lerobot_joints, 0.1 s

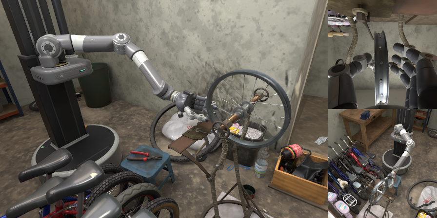R joints -57 90 -54 74 45 -27 -47, 895 275 654, 96 3 -27, -2 100 4, 48, tips 0 -38 176, 30 33 178, 0 33 178, -30 34 178. Torso joints 578. Camera 1278 -491 1125, -58 68 -46, 78 63 -6
{"j1.pos": -56.8, "j2.pos": 89.9, "j3.pos": -54.3, "j4.pos": 74.0, "j5.pos": 45.0, "j6.pos": -26.9, "j7.pos": -46.6, "grip.pos": 32, "thumb_x.pos": 0.0, "thumb_y.pos": -38.5, "thumb_z.pos": 175.7, "index_x.pos": 30.3, "index_y.pos": 33.3, "index_z.pos": 177.8, "middle_x.pos": 0.0, "middle_y.pos": 33.3, "middle_z.pos": 177.7, "ring_x.pos": -30.3, "ring_y.pos": 33.6, "ring_z.pos": 177.7, "t1.pos": 578.0}

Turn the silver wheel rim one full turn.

{"j1.pos": -61.2, "j2.pos": 99.0, "j3.pos": -64.7, "j4.pos": 70.7, "j5.pos": 66.0, "j6.pos": -23.1, "j7.pos": -56.2, "grip.pos": 24, "thumb_x.pos": 0.0, "thumb_y.pos": -35.5, "thumb_z.pos": 175.7, "index_x.pos": 30.3, "index_y.pos": 32.3, "index_z.pos": 177.8, "middle_x.pos": 0.0, "middle_y.pos": 32.2, "middle_z.pos": 177.7, "ring_x.pos": -30.3, "ring_y.pos": 32.6, "ring_z.pos": 177.7, "t1.pos": 578.0}
